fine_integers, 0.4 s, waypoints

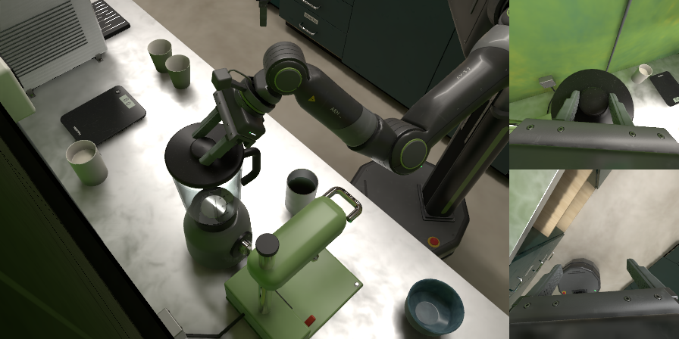R 641 -234 159, 0 0 -100, 0 -100 0, 110. L 718 497 403, 67 26 -70, 36 -93 0, 49. Camera 593 963 1034, 4 -55 -83, -100 -6 -1
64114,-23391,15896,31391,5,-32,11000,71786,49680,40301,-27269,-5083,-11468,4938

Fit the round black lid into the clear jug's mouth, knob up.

64106,-23366,15909,31400,9,-25,11000,71812,49643,38032,-27268,-4980,-11469,3941
